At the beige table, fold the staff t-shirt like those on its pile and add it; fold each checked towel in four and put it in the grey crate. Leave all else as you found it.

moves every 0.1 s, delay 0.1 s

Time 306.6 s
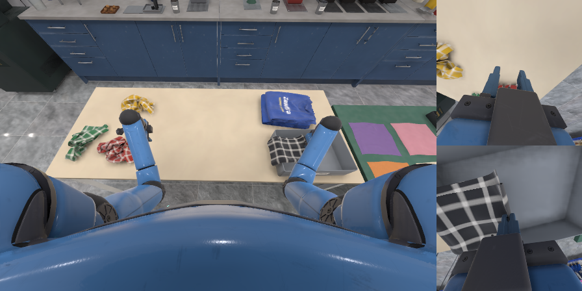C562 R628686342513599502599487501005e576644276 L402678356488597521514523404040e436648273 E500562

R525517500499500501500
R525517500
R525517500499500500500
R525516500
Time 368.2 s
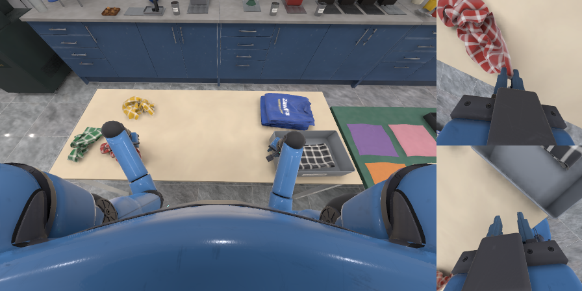C562 R574681333500597524575516436035e555653247 L387678341483596521596511526013e434650264 E500562

hold
hold
hold
hold
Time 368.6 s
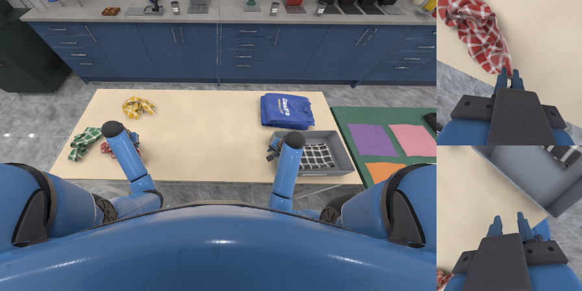C562 R574680333501597524575516436035e555653247 L387678341483596521596511526013e435650264 E500562

hold
hold
hold
hold
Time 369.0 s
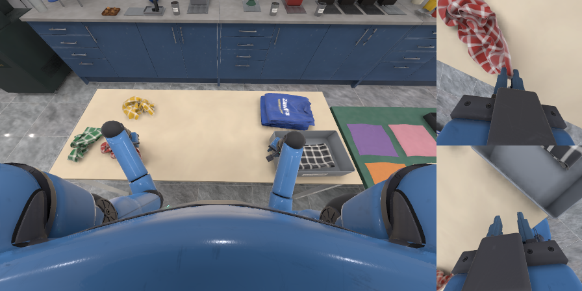C562 R574680333500597524575516436035e555653247 L387678341483596521596511526013e435650265 E500562

hold
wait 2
L505495502501503501500
L511489504503507503500
L517483507504510504500
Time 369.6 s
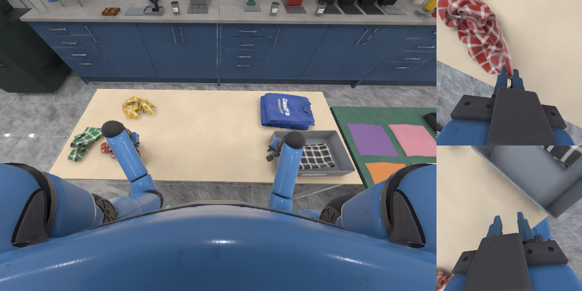C562 R574680333501597524575516436035e555653247 L388677341483596522596512524013e435650264 E500562

L521478509505512505500
L522477509506514505500
L523478509506514505500
L523477510506514506500
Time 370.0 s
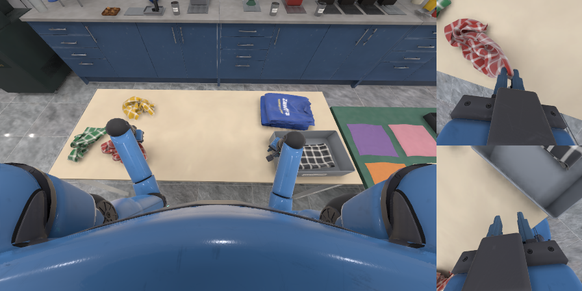C562 R574680333501597524575516436035e555653247 L396668345481593532598518507013e438651262 E500562

L523477510506514506500
L523477509506514505500
L523477509506514505500
L523477510506514505500
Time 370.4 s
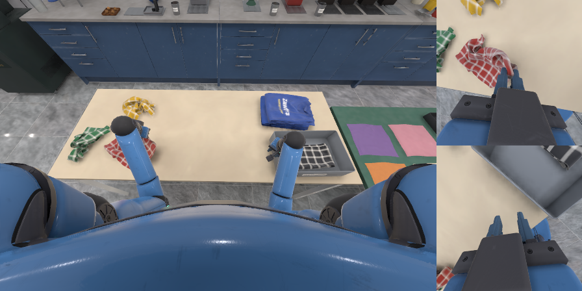C562 R574680333501597524575516436035e555653247 L407658349481587545596527488013e440651261 E500562

L523477510506514505500
L523477509506514505500
L524476509506514505500
L527473509507514506500
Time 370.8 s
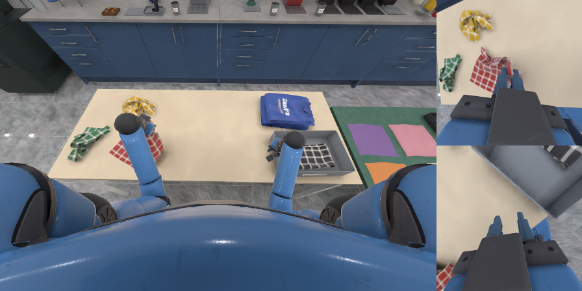C562 R574680333501597524575516436035e555653247 L417648354485581556588537471013e442651262 E500562

L531471508507514506500
L533468508508514506500
L534467508508513506500
L535467508508513506500
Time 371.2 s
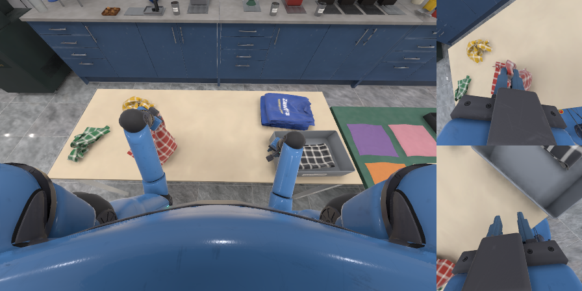C562 R574680333501597524575516436035e555653247 L430635357491573567576549458012e444651265 E500562

L535467507508513506500
L535466507507513506500
L535466507507513506500
L536467507508513505500
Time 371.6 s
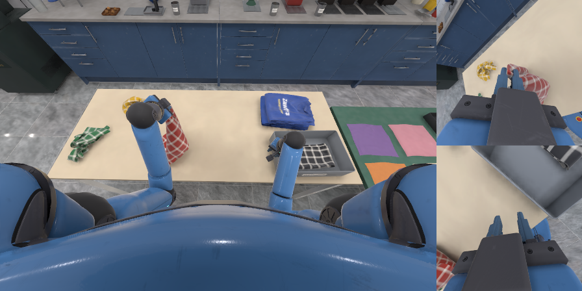C562 R574680333501597524575516436035e555653247 L446620361498564577562561450012e447649272 E500562

L536467507508513505500
L536466507508513506500
L536467506508513506500
L537471504508513507500
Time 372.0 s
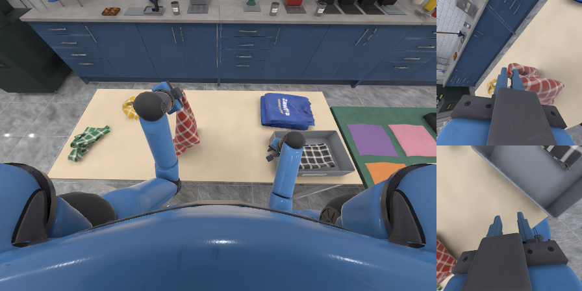C562 R574680333501597524575516436035e555653247 L462605364509555583545572447012e452645282 E500562

L539475501508513507500
L540476499508513506500
L540476499508513506500
L540476499509512507500
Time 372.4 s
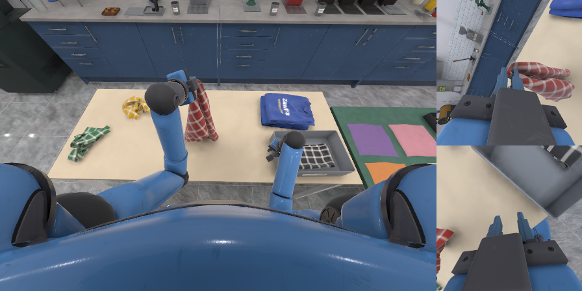C562 R574681333501597524575516436035e555653247 L479593365520546586527582450012e460641288 E500562

L540477499509512507500
L540476500508512507495
L540476499508513507500
L540477499508513506500
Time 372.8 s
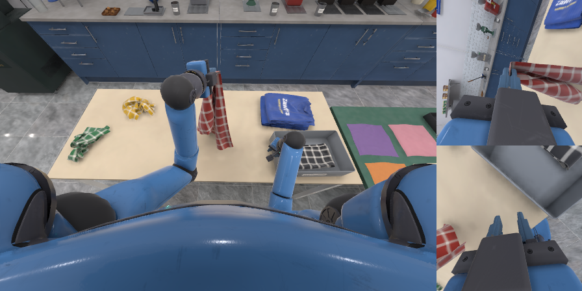C562 R574680333501597524575516436035e555653247 L498582365532538587508590457004e469636292 E500562

L539478499508512506500
L531482498507510505500
L522487498505507504500
L511492499
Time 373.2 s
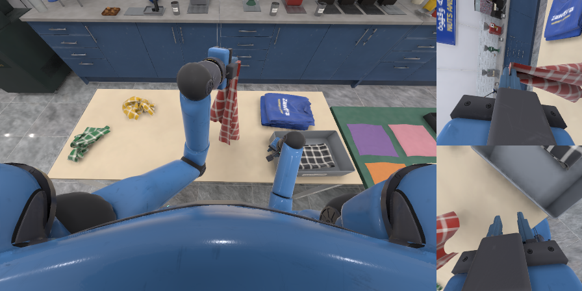C562 R574681333501597524575516436035e555653247 L514573365544532584492594468003e477631295 E500562

L502497500501501500500
hold
hold
hold
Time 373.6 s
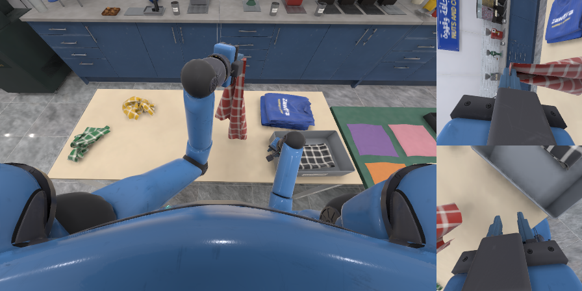C562 R574680333500597524575516436035e555653247 L517571364546531583490595470003e478630296 E500562

hold
hold
hold
hold
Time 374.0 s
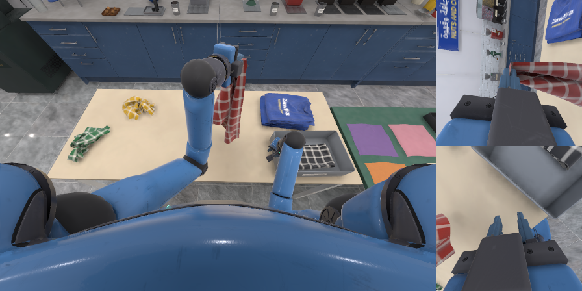C562 R574680333500597524575516436035e555653247 L517571364546531583490595470003e478630296 E500562

hold
hold
hold
hold
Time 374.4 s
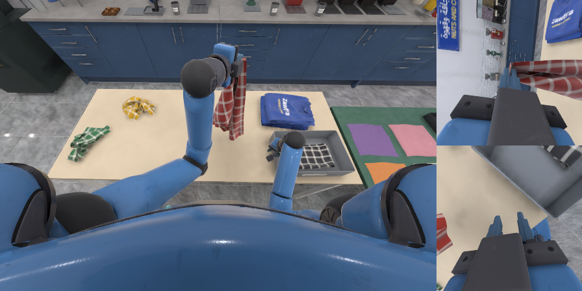C562 R574680333500597524575516436035e555653247 L517571364546531583490595470003e478630296 E500562

hold
hold
hold
hold
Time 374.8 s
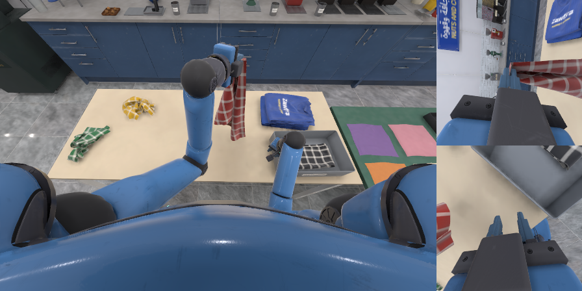C562 R574680333500597524575516436035e555653247 L517571364546531583490595470003e478630296 E500562

hold
hold
hold
hold
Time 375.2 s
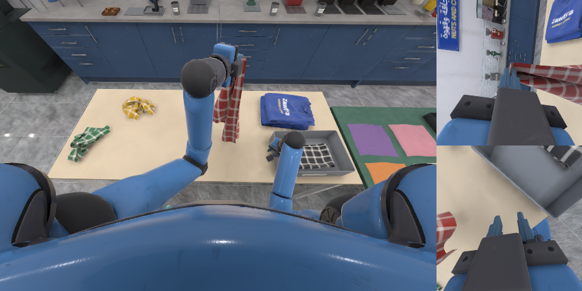C562 R574680333500597524575516436035e555653247 L517571364546531583490595470003e478630296 E500562

hold
hold
hold
hold
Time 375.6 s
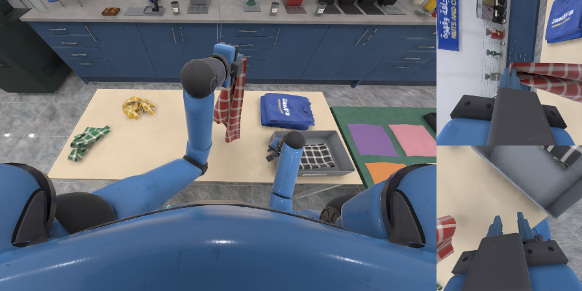C562 R574680333500597524575516436035e555653247 L517571364546531583490595470003e478630296 E500562

hold
hold
hold
hold
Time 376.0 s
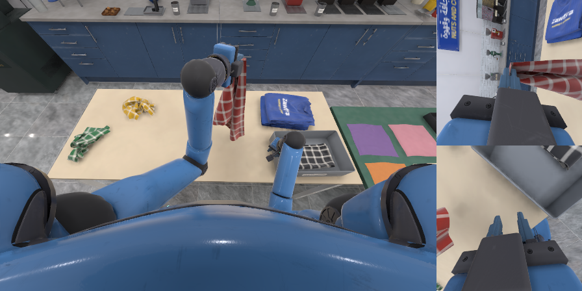C562 R574680333500597524575516436035e555653247 L517571364546531583490595470003e478630296 E500562

hold
hold
hold
hold
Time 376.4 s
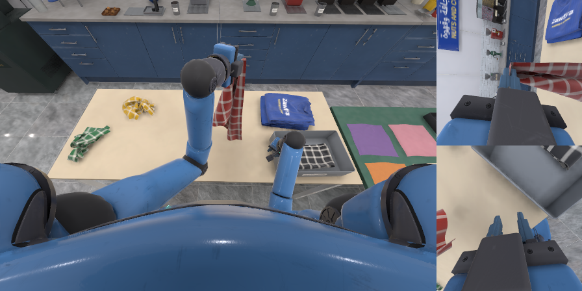C562 R574680333500597524575516436035e555653247 L517571364546531583490595470003e478630296 E500562

hold
hold
hold
hold
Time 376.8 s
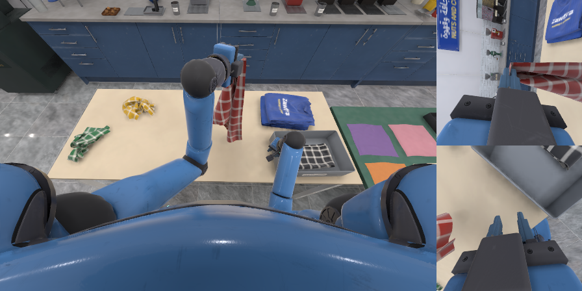C562 R574680333500597524575516436035e555653247 L517571364546531583490595470003e478630296 E500562

hold
hold
hold
hold
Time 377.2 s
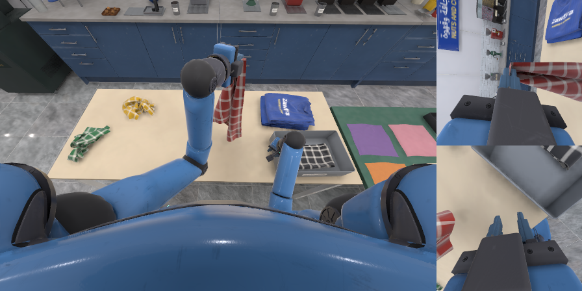C562 R574680333500597524575516436035e555653247 L517571364546531583490595470003e478630296 E500562

hold
hold
hold
hold
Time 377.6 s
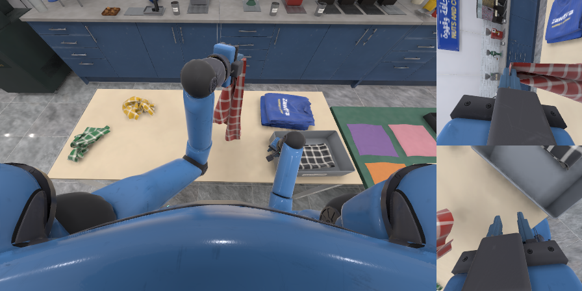C562 R574680333500597524575516436035e555653247 L517571364546531583490595470003e478630296 E500562

hold
hold
hold
hold
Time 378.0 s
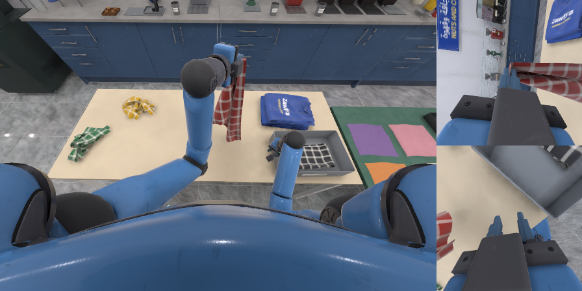C562 R574680333500597524575516436035e555653247 L517571364546531583490595470003e478630296 E500562

hold
hold
hold
hold
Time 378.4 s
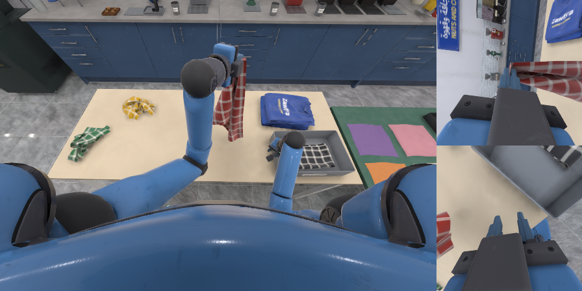C562 R574680333500597524575516436035e555653247 L517571364546531583490595470003e478630296 E500562

hold
hold
hold
hold
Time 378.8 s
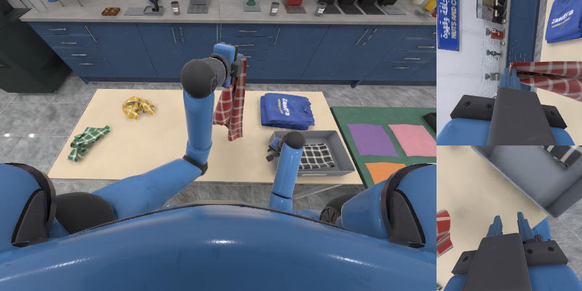C562 R574680333500597524575516436035e555653247 L517571364546531583490595470003e478630296 E500562

hold
hold
hold
hold
